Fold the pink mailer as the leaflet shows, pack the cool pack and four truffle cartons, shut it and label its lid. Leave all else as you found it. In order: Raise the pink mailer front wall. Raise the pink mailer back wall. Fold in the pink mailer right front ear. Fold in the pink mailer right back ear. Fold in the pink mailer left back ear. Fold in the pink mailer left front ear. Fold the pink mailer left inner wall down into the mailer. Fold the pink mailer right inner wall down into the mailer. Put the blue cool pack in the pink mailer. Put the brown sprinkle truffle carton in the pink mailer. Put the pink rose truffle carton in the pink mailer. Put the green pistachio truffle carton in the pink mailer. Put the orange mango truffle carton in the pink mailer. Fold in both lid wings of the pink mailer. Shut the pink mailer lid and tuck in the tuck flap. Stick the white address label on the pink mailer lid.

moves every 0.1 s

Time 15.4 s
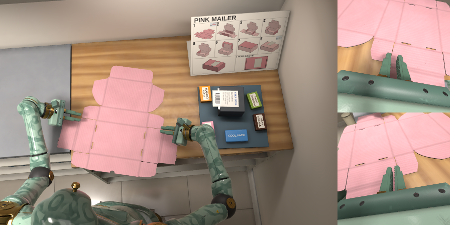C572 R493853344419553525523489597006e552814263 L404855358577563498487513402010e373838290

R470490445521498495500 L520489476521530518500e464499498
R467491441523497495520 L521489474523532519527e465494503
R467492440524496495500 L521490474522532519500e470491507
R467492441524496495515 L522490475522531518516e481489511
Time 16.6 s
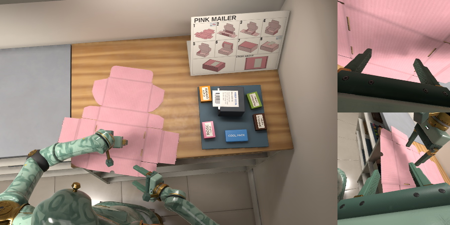C572 R466846296423540550508429570069e561809221 L442853331505598522400504505100e373826305

L511502493505507505500
L503500498502503501500
hold
hold
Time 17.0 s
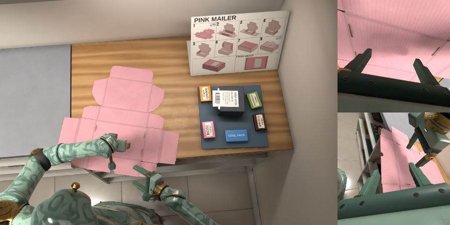C572 R466846296423540550508430571069e561809221 L445854330503596526401500512100e376825306

L500504500
R500501500 L500510501499501500500
R499507500 L499516502
R498515501 L499519503500502500500
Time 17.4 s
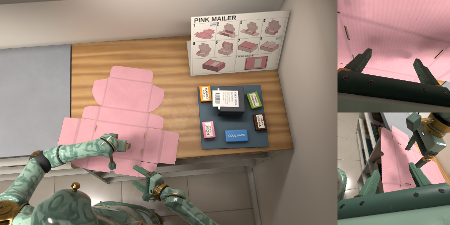C572 R466847296423541549508430571069e560810221 L445858330503597525401500513100e375827304

R497526502500501500500 L499518502
R497534503 L499514500
R499533507500501500500 L499509500
R500525512500501500500 L500506500
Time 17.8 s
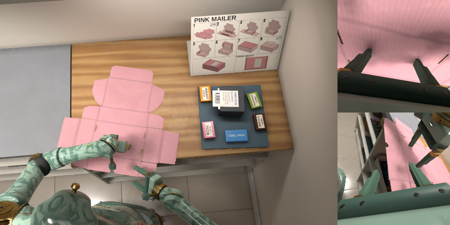C572 R465861298424540551510429570069e557815223 L445863331504596526401500514100e374829302

R502515518500501499500 L500507500
R503504521
R504493519
R503485515499501499496
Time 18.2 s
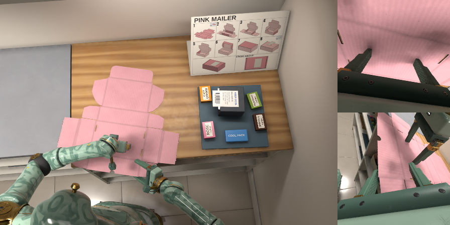C572 R466862305424541551510429570069e557817229 L445863331504596526401500514100e374829302

R501482509499504496500
R500483505499507494474
R500489502499508493500
R501495502499508493467
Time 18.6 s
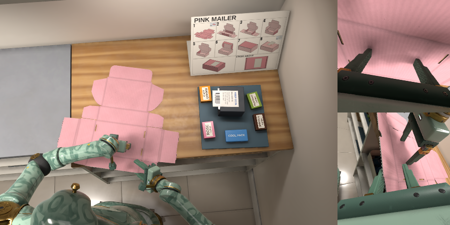C572 R466857307431547555509430571040e551823223 L445863331504596526401500513100e374829302

R501499501499507495500
R500501500498505497500
R500501500
hold
